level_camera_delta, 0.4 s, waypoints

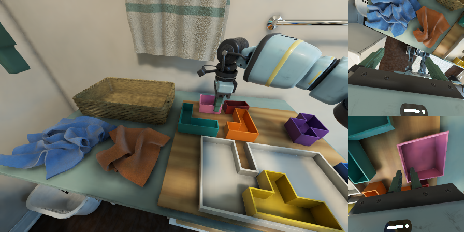R 179 279 405, -1 100 1, 19 -1 98, 22. L -264 40 157, 0 100 0, 100 0 0, 110. Base. Camera 326, 0 63 78, 100 0 0

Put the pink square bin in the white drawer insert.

R500500500500500500480 L500500500 B500500500
